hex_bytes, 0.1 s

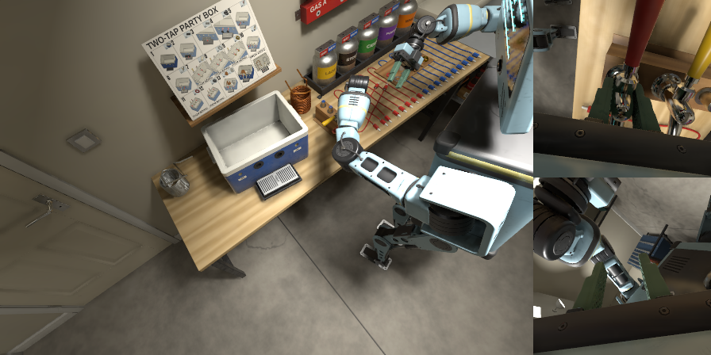R 381 738 766, -50 44 -75, 74 66 -11, 42. L 243 936 759, 1 100 -1, -59 2 81, 23. Base. Camera 1079, -14 87 46, 99 16 0

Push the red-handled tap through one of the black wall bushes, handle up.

8008008008008008009F38027FE6F9800800800FFF800800800
